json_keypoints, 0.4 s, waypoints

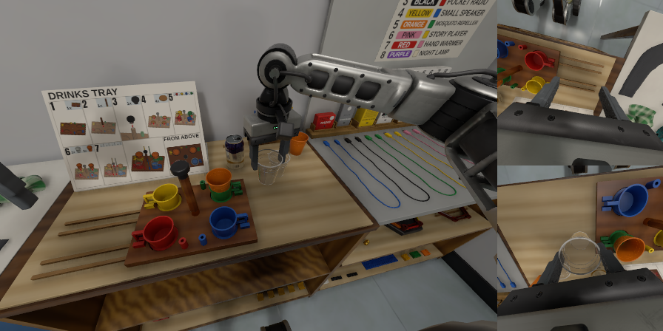R 440 -140 164, 1 0 -100, -13 99 0, 63. L 345 299 243, 0 0 -100, 0 100 0, 75. Base. Head -13 41. Camera 122 -18 444, 73 -16 -66, -22 -98 0
{"right": {"points": [439.5, -140.0, 283.5, 445.8, -181.3, 163.6, 434.7, -98.8, 163.5]}, "left": {"points": [345.6, 299.6, 362.9, 345.3, 346.7, 242.8, 345.3, 252.2, 242.9]}, "base": [0.0, 0.0, 0.000], "head": [-0.221, 0.721]}

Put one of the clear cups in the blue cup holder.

{"right": {"points": [372.4, -14.3, 271.8, 391.4, -50.6, 151.7, 353.2, 22.4, 151.8]}, "left": {"points": [345.6, 299.6, 362.9, 345.3, 346.7, 242.8, 345.4, 252.2, 242.9]}}
